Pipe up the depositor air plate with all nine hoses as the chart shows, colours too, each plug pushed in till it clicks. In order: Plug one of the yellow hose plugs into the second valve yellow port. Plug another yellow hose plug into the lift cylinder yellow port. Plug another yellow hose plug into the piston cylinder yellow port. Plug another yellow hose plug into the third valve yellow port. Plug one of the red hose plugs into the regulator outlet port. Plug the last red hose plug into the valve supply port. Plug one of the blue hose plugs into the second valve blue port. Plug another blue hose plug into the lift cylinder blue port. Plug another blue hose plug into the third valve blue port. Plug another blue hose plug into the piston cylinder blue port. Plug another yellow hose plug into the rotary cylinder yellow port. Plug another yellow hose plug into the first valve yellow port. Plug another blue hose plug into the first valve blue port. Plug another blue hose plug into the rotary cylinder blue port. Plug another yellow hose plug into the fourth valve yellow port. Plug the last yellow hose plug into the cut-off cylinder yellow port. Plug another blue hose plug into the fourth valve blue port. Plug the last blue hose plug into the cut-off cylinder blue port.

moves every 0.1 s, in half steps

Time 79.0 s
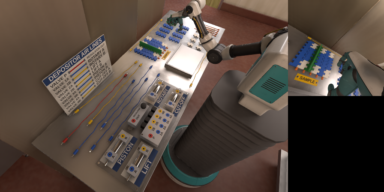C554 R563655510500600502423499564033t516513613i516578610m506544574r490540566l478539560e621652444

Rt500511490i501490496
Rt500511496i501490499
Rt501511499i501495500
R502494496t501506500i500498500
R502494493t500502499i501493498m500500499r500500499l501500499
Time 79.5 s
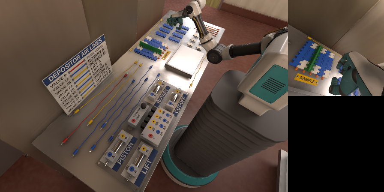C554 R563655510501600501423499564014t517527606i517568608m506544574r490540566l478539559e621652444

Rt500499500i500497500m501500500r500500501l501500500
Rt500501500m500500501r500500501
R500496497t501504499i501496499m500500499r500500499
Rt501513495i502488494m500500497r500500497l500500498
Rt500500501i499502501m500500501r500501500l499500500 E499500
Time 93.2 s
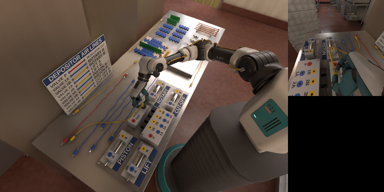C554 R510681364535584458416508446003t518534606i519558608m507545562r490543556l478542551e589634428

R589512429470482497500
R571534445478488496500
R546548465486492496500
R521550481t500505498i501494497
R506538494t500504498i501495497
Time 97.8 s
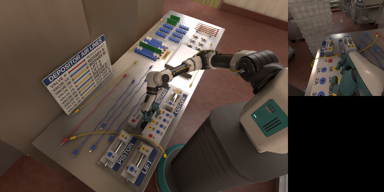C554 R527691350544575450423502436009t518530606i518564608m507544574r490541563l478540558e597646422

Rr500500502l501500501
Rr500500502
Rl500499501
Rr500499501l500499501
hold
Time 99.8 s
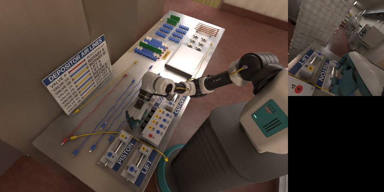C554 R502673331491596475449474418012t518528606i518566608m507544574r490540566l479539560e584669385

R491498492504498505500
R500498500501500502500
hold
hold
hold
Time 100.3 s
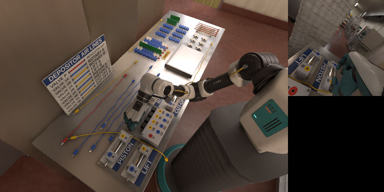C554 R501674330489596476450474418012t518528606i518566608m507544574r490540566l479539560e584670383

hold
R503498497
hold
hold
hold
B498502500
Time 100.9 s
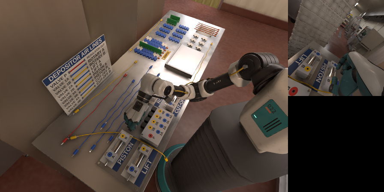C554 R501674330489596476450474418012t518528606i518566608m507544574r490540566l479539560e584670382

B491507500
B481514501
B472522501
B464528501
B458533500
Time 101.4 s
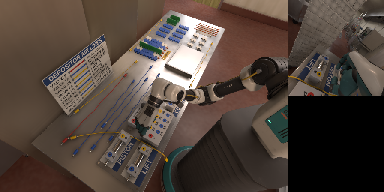C554 R516674323489596476450474418012t518528606i518566608m507544574r490540566l479539560e597670377

B454535501
B452537501
B454536501
B457533500
B462529501
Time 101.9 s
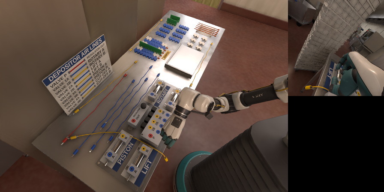C554 R541673312489596476450474417012t518528606i518566608m507544574r490540566l479539560e623670366

B470523501
B480516500
B490508500
hold
hold
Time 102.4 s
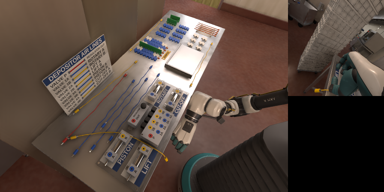C554 R551674308489596476450474417012t518528606i518566608m507544574r490540566l479539560e634670361

hold
hold
hold
hold
hold
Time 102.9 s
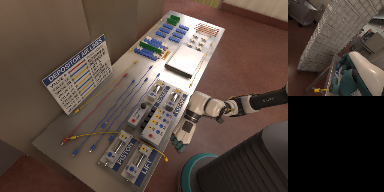C554 R551674308489596476450474417012t518528606i518566608m507544574r490540566l479539560e634670361

hold
R500530500505496515500
R504562499512490532500
R508584498516484547500
R505582496519482555500
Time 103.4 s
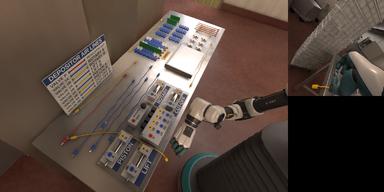C554 R551685308470594481462470412012t518528606i518566608m507544574r490540566l479539560e642673358

R503580497520482559500
R499582498520482559500
R493584498519482557500
R489584497517484551500
R487578498513490538500
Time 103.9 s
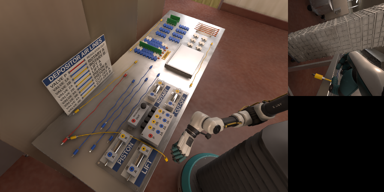C554 R548704308435575487488473404012t518528606i518566608m507544574r490540566l479539560e657677353

R489564497508494520500
R493538498
hold
hold
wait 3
R498498501
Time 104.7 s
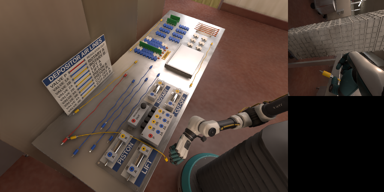C554 R547711308431571488491475404012t518528606i518566608m507544574r490540566l479539560e658677351

hold
R498498501501500502500
R499496498
hold
hold
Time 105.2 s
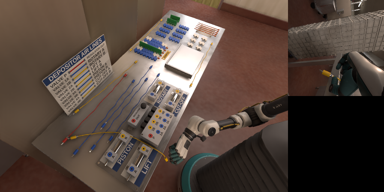C554 R546711308430571488491475404012t518528606i518566608m507544574r490540566l479539560e658677352

R493520490501500496500
R483540484500500492500
R475544485
R472530492
R482514497
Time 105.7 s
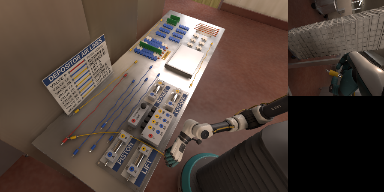C554 R542718306433573488490475404012t518528606i518566608m507544574r490540566l479539560e653677348

hold
R501498498
hold
hold
Rt500505500i500495500
hold
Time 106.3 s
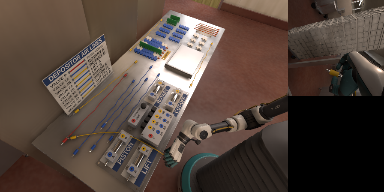C554 R541719306433573488490475404012t518528606i518565608m507544574r490540566l479539560e652677348

Ri501495500
Rt500502500i501495500
Ri501495500
Rt500498500i500499499
Rt500502498i500497497m500500499r500500499l500500499
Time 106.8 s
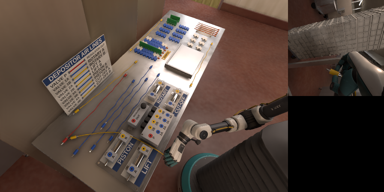C554 R541719306433573488490475404004t517532607i519558608m507544574r490540566l479539560e652677348

Rt501506496i501494496m500500497r500500497l501500497
Rt501509496i501493496
Rt501507497m500500497r500500497l501501497
Rt501508497i502491497m500500497r500500497l501500497
Rm500500497r500500497l500500498
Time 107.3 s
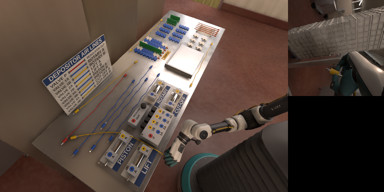C554 R541719306433573488490475404002t518534605i519557607m507544570r490540562l479539556e652677348

R500494500m500500497r500500497l500500498
R500484500m500500497r500500497l500500498
R500466500
R501444498m500500497r500501498l500501498
R501416498504500505500
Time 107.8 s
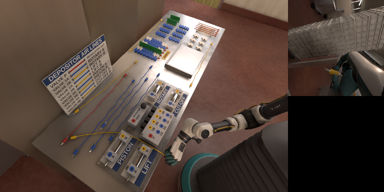C554 R541714306433573488490475404002t518534606i520557608m507544565r491540558l479540553e652677348

R501388498507502510500
R499370504512506517500t501508496i500491495m500501498r499501499l500501499
R496362514515508523500
R485378540518508526500
R472404573519510528500i502492495r500502499l500501499
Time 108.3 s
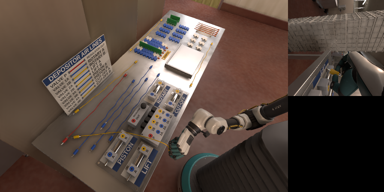C554 R540685310423564497489483402002t518534606i518557608m507545563r490541557l478541551e653677348

R459436606519510528500
R455464622519510528500
R453480627519508528500
R453486627516508526500
R458498609513506523500
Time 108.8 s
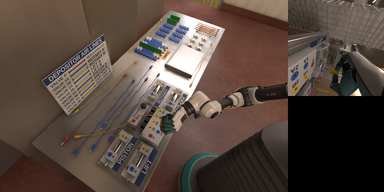C554 R529675338411545511485494401002t518534606i519557608m507545562r490543556l478542550e649666379

R467518585512506517500
R480540552507504510500
R492548521
R499540504
R501520498
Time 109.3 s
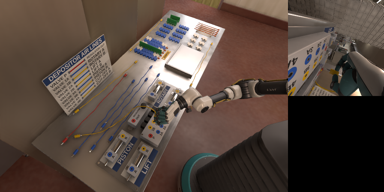C554 R524683351408537515483498402002t518534606i519557608m507545562r490543556l478542550e649662385

hold
hold
hold
hold
R499508496
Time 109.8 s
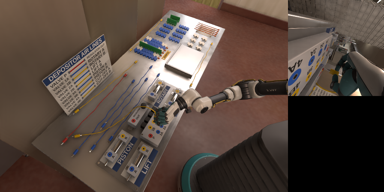C554 R524684351408537515483498402002t518534606i519557608m507545562r490543556l478542550e650662384

R499520496502500499500
R499530498
R499528498
R499522498
R501514498
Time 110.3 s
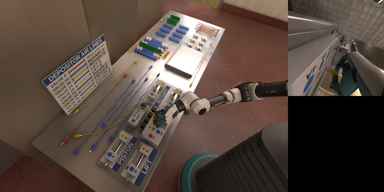C554 R524690351408537516483499402002t518534606i519557608m507545562r490543556l478542550e650664381

R502510499
R502506499
hold
R501500498
hold
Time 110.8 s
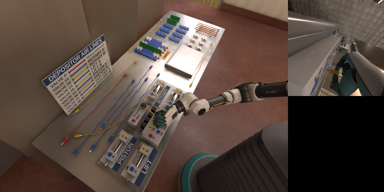C554 R524692351408537516483499402002t518534606i519557608m507545562r490543556l478542550e650665381

hold
hold
R500506500501500502500t502515492i502486492m500500501r500500501l501499501
R502514499499500502500t504522486i504480486
R503522503494500502500t504523485i504479485l500500501
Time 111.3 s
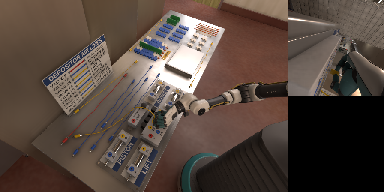C554 R524693351408536515483498402001t517535606i519557607m507545563r490543557l479541551e650665380

R505526509492500500500t505524485i505478485r500500499
R500522508494500500500l500501500
R497522503496500499500t505523485i505477484m500500499
R499522498
R505522494
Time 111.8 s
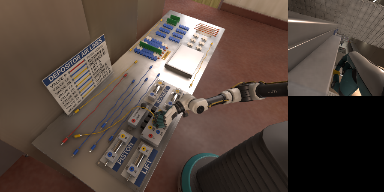C554 R524694351407535514483493402001t516536605i518557608m507545563r490543556l478542551e649664382

R510522497499500496500
R511518501
R508516506
R505518509
R502520506
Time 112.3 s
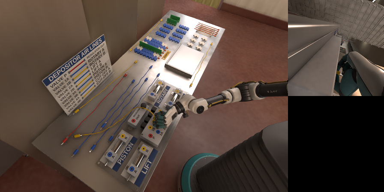C554 R524695351407535513483492402000t515536605i518558608m507545562r490543556l478542551e650664382

R501522502
R502526501
hold
R502516499507502496500
R499504498511502495500t506522485i506476482
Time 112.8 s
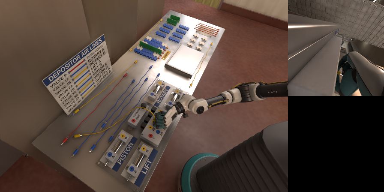C554 R524695351408536514482494402000t515536605i518558608m507545562r490543556l478542551e650664381

R499502496
R499502498
hold
hold
R499498498
R499492498
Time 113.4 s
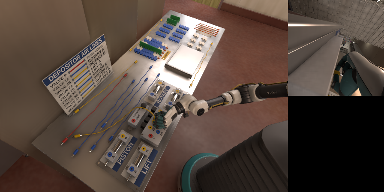C554 R524695351408536515482496402000t516536605i518557608m507545562r490543556l478542551e650665380

hold
hold
hold
hold
R499496498t502512493i503487493
R499500498t499500500i500499500
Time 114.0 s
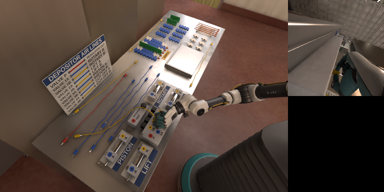C554 R524695351408536516482497402001t516536606i518557608m507545562r490543556l478542551e650665380

Rt500498500i500502500
Rt500496502i500504500
Rt500492500i499508499m500499503r500499502l500499501
R501498498t501492500i499508499m500499506r500497503l501497503
R517488495t501497499i499504499r500498506l500499503
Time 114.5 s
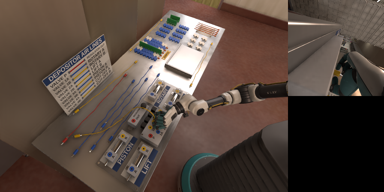C554 R524695351408536516482497402013t516527606i517566608m507544566r490541558l478541553e650665380

R535472492t501501500m500500506r500499504l501499505
R543440491499502498500i500499500m499500506r500500503
R539412490498504494500r500500502l501499504
R525402494493512483500r500500502
R512406498488522474500i500499500m500500501r500500502
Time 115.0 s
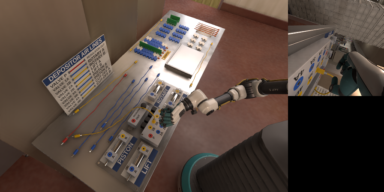C554 R532682350410541517479496402012t517528606i517566608m506544573r490540563l479539559e655661387

R501416510484532467500r500500502l500500501
R494428529479542465500r500500502
R489446547477550465500
R486466558475558472500
R487480562475562480500
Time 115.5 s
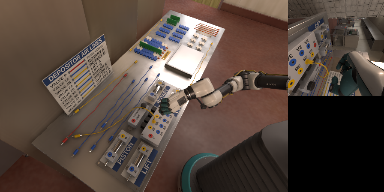C554 R532668359434566535446490416012t517528606i517566608m506544574r490540566l479539560e646653394

R487490562474566489500
R489494562474566497500
R490498564473568508500
R490498566472566519500
R491500567471562530500
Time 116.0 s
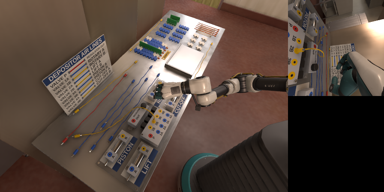C554 R530667373455576547414478454012t517528606i517566608m506544574r490540566l479539560e643656390

R492500569472556538500
R495502573472548546500
R495502575473540550500
R498502576475528549500
R496502576476520547500
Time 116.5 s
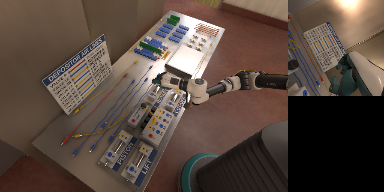C554 R528667393448571548420440502012t517528606i517566608m506544574r490540566l479539560e648652395

R496502556483512534500
R497500526
hold
hold
hold
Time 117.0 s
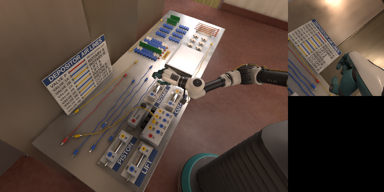C554 R527667400440566545430429510012t517528606i517566608m506544574r490540566l479539560e650648400

hold
B505501502
B512502506
B520504510
B527506513
